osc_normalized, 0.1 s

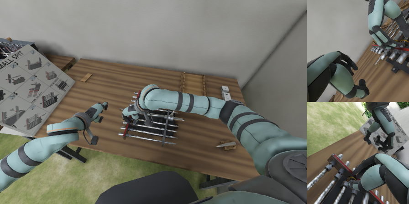R 413 -6 109, 0 0 -100, 42 91 0, 15, tips 13 25 105, 18 53 105, 4 53 105. L 464 108 139, 39 -13 -91, -75 53 -40, 16, tips 14 -19 91, 14 -60 91, 5 -36 62. Base. Camera 110 -20 614, 60 -17 -78, -25 -97 2

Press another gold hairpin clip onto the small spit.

[0.000, 0.000, -0.004, 0.000, 0.000, 0.000, 0.62, 0.000, 0.000, 0.000, 0.000, 0.000, 0.000, 0.000, 0.000, 0.000, 0.000, 0.000, 0.000, 0.000, 0.000, 0.000, 0.59, 0.000, 0.000, 0.000, 0.000, 0.000, 0.000, 0.000, 0.000, 0.000, 0.000, 0.000, 0.000]
